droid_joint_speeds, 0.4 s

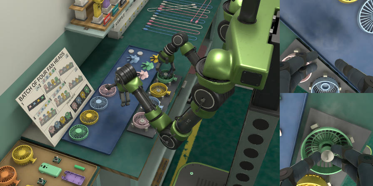R joints 23 -5 132 29 -98 144, 413 -306 58, -3 2 -100, -90 -43 2, 16, tips 0 -17 146, 12 17 147, -12 15 147. L joints -18 16 117 20 -98 157, 522 42 120, 0 1 -100, 65 -76 -1, 30, tips 0 24 145, 12 -23 147, -12 -23 147. Torso joints 544. Base. Camera -18 1197 1348, 27 -68 -68, -93 -37 0

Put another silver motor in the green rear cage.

[0.00, -0.03, -0.04, 0.00, 0.07, -0.04, 1.00, 0.000, 0.000, 0.000, 0.000, 0.000, 0.000, 0.000, 0.000, 0.000, 0.00, 0.00, 0.00, 0.00, 0.00, 0.00, 0.76, 0.000, 0.000, 0.000, 0.000, 0.000, 0.000, 0.000, 0.000, 0.000, 0.000, 0.000, 0.000, 0.000]
